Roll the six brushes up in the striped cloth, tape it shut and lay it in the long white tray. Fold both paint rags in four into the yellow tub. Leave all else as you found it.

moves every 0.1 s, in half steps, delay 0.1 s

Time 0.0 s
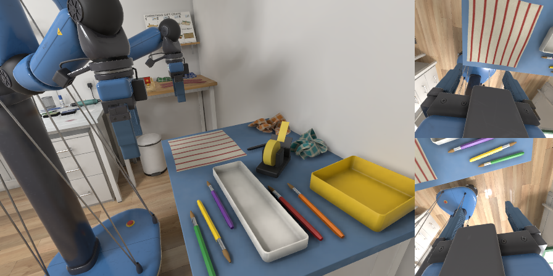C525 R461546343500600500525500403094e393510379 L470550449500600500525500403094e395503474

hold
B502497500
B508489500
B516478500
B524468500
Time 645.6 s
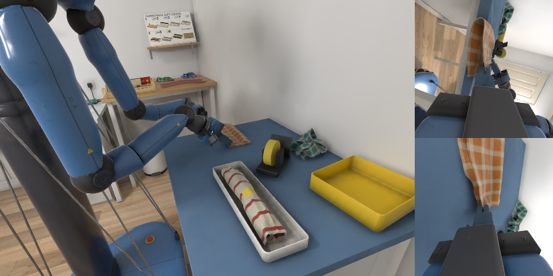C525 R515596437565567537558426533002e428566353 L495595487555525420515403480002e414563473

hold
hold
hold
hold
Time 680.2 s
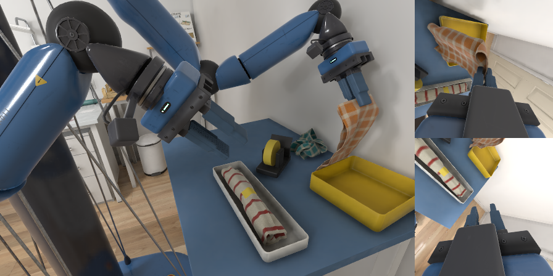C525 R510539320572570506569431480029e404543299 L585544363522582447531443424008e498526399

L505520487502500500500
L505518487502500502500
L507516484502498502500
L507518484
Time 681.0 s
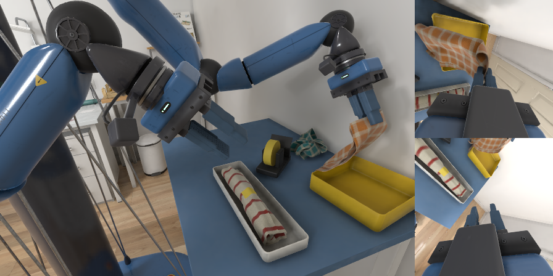C525 R510539320572570506569431480029e404543299 L588553356521584450534446423008e499525396

L507516484502498502500
L507514484502498502500
L507514486
L502510491
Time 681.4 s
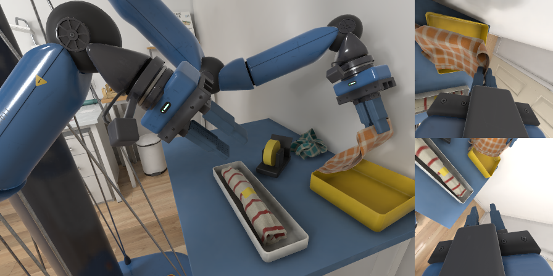C525 R510539320572570506569431480029e404543299 L590557353521585452535448422008e501524394

hold
hold
hold
hold
L505508493
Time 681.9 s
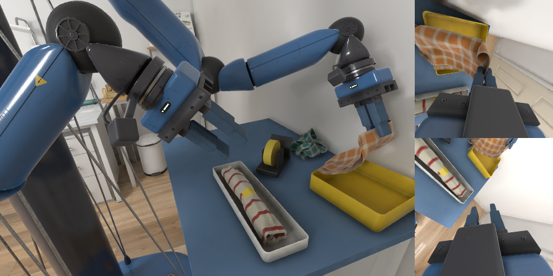C525 R510539320572570506569431480029e404543299 L590557352521585452535448422008e501523393

L509516484502498502500
L509518482
L509516482
L509518482
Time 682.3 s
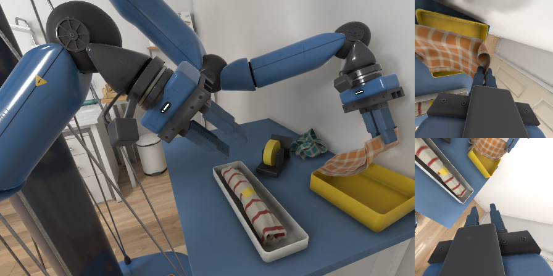C525 R510539320572570506569431480029e404543300 L592561349521586453536449422008e502522392

L509516484
L507516486
L507516484502498500500
L509514484
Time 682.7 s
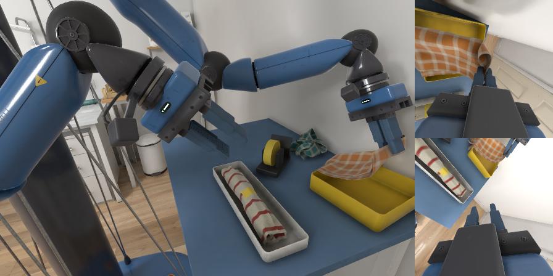C525 R510539320572570506569431480029e404543299 L594565345521586454536449422008e504520390

L507514484
L507514484
L507512484
L507510486
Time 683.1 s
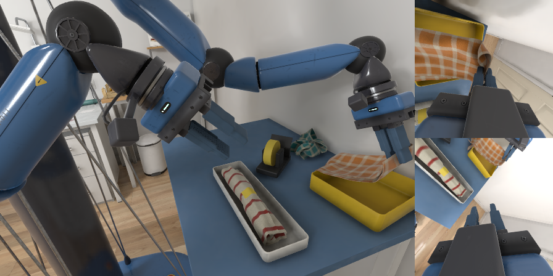C525 R510539320572570506569431480029e404543299 L596568342521586454536450422008e506518388

L507512486498500498500
L507512486
L507510486
L507510486498500500500
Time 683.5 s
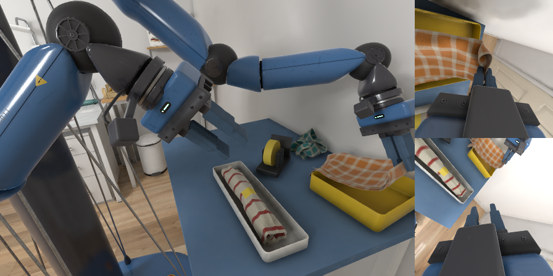C525 R510539320572570506569431480029e404543299 L598571339522586453536449422008e508516387

L507512486
L507510486498500498500
L505510487
L506510489
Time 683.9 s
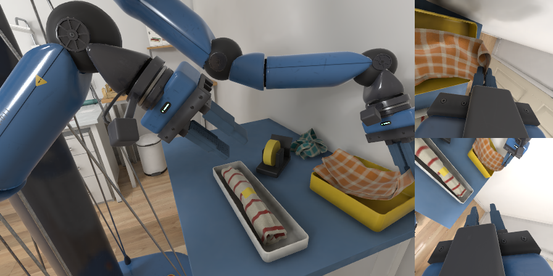C525 R510539320572570506569431480029e404543299 L599574335522585452536447423008e510513385

L506506489
hold
hold
L500500500
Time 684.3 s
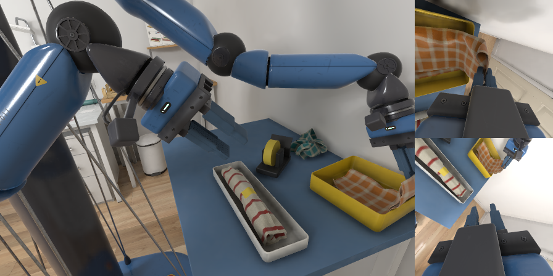C525 R510539320572570506569431480029e404543299 L600575333522585452536447423008e512511384

hold
hold
L496496511
L494494520
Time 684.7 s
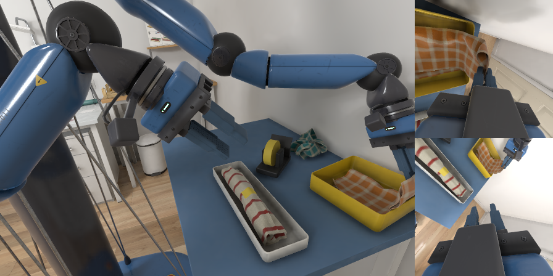C525 R510539320572570506569431480029e404543299 L600575334522585452536447423008e512511384

L493494524
L493494524
L493498524
L494500522
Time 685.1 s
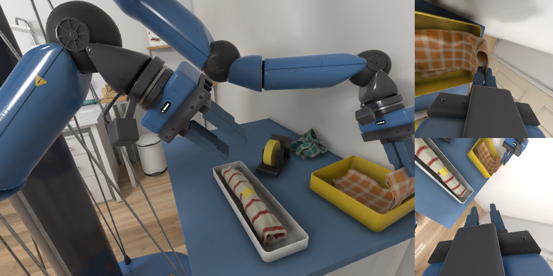C525 R510539320572570506569431480029e404543299 L599574339522585452536447423008e509515386

L494500522
L492500522
L492502522
L492504522
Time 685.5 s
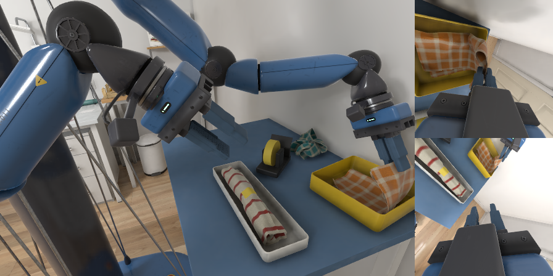C525 R510539320572570506569431480029e404543299 L597574344522585452536447423008e507518389

L495506524
L495508524
L494512522
L494512520
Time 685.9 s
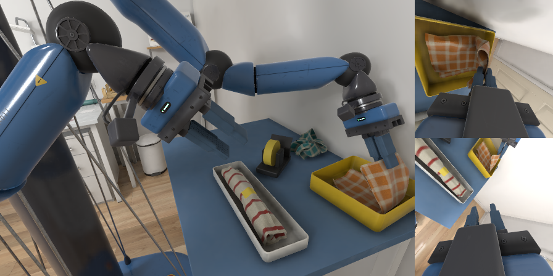C525 R510539320572570506569431480029e404543299 L596576349522585452536447423008e505520392

L494512522
L494512522
L493512518
L493512518
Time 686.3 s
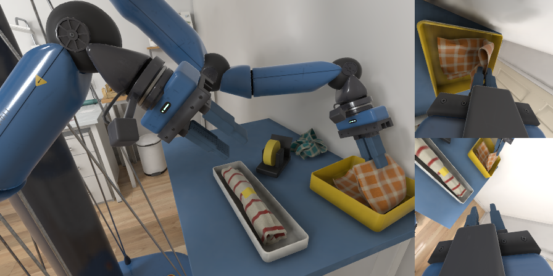C525 R510539320572570506569431480029e404543299 L595579354522585452536447423008e503522394

L493512518
L495512517
L495512515
L493512516502500502500
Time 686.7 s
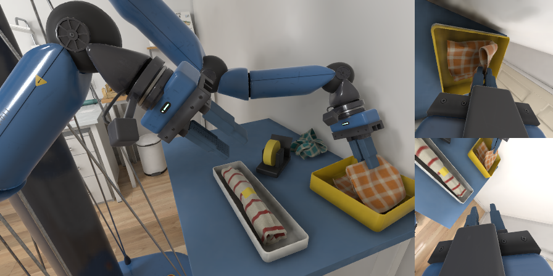C525 R510539320572570506569431480029e404543299 L593582357522585452536447423008e502523396

L493512516
L493512516
L493514514502500500500
L492512512
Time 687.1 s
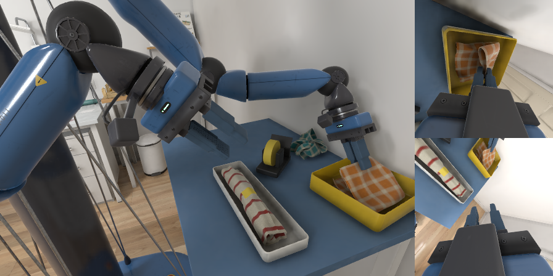C525 R510539320572570506569431480029e404543299 L592585361521586453536449422008e501524397

L492512512502500502500
L494512509
L495510507
L493510506
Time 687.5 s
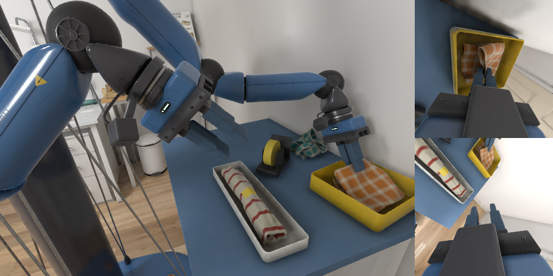C525 R510539320572570506569431480029e404543299 L590587363521587454536450421008e499525398

L493512506
L493512506
L491510504
L491508504
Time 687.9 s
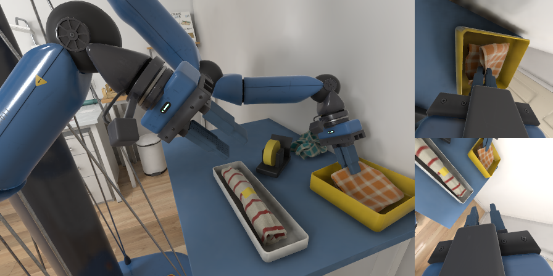C525 R510539320572570506569431480029e404543299 L589590364521587454536450421008e498526398

L492508502
L492508500
L491506498
L489504498
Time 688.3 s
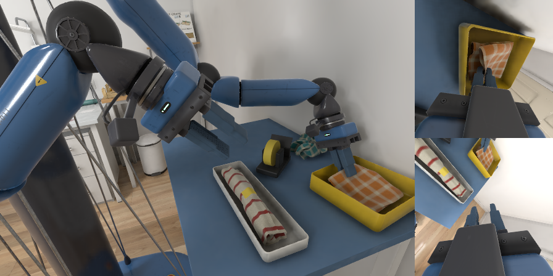C525 R510539320572570506569431480029e404543299 L587592365521587454536450421008e496527398

L489504496
L489504494
hold
hold
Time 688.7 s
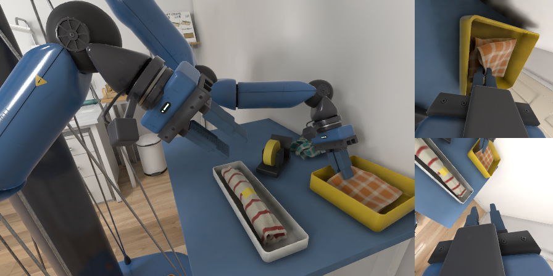C525 R510539320572570506569431480029e404543299 L585593364521587454536450422008e494529398

L498500500
hold
L500500500500500500513
hold
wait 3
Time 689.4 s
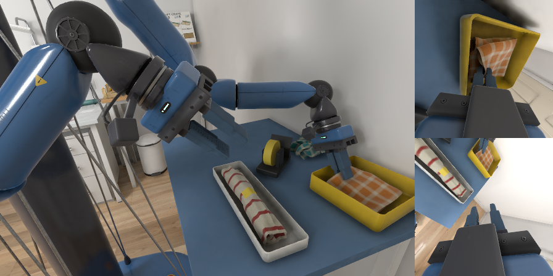C525 R510539320572570506569431480029e404543299 L584593364521587454536450421008e494529398

hold
hold
hold
L498494502
L497488507
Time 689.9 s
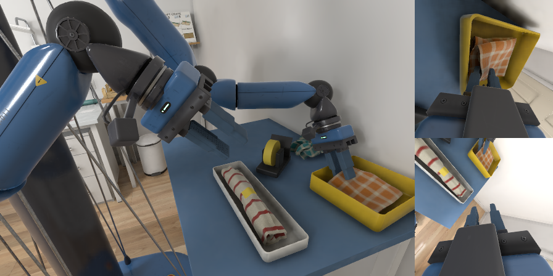C525 R510539320572570506569431480029e404543299 L584593364521587454536450421021e494529398

L496486509
L498484509
L495484507
L496482509
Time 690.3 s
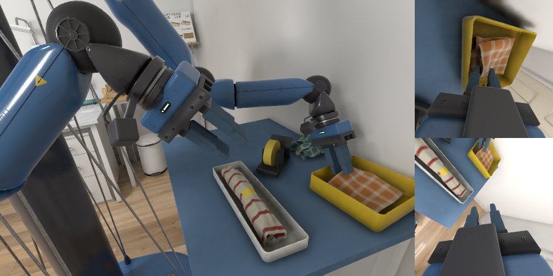C525 R510539320572570506569431480029e404543299 L584590365521587454536450421021e493530399

L496482509
L494482509
L494480511500498500500
L494478511500498498500
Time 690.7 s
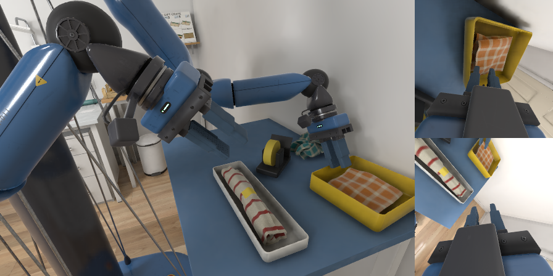C525 R510539320572570506569431480029e404543299 L582586368521587454537450422021e491531400

L492476510
L492476510498498498500
L492472512
L491470514500498498503
